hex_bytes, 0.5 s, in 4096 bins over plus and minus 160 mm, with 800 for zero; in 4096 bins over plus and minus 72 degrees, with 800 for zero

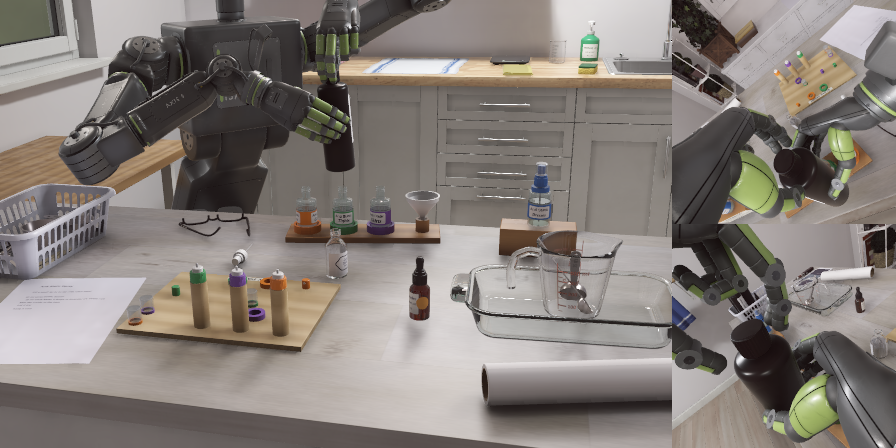R -11 297 1485, 78 50 39, 44 1 -90, 49, tips 15 16 124, 21 79 125, 4 80 125, -12 77 121, -28 76 109. L -14 209 1482, 1 100 1, 18 -1 98, 46, tips 15 -16 124, 24 -77 125, 6 -78 125, -10 -41 66, -21 -39 59. Base. Camera 512, -1 32 95, 100 3 0

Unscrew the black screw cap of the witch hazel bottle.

800800800800800800A638008008008008008008008008008008008008008008007F38038018057FADF2850800800800800800800800800800800800800800800800800800800
